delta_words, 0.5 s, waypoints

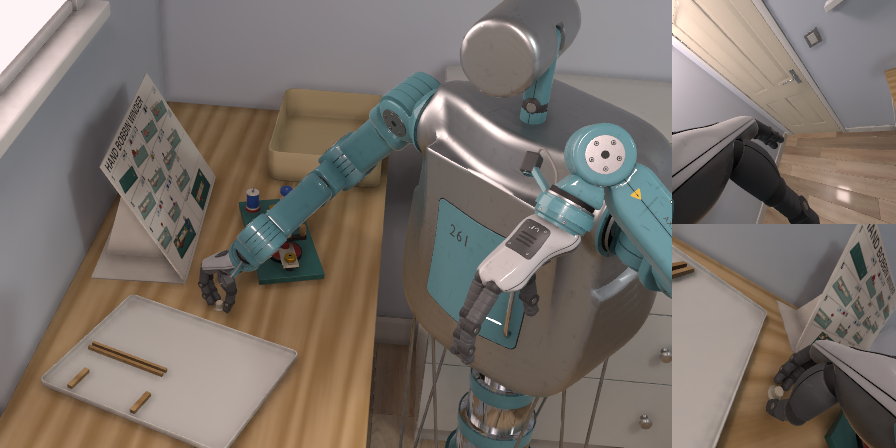R -171 1172 1483, 0 100 0, -72 1 69, 23, tips 15 28 124, 24 65 125, 6 66 125. L 215 684 839, 0 100 0, 76 0 65, 96, tips 15 12 123, 21 -106 124, 4 -106 125. Base. Camera 1188, 3 55 83, 100 -5 0

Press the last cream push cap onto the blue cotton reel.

R up 1 tipaway 0 close 11t500506500i500494500m500493500 L right 0 B500500500
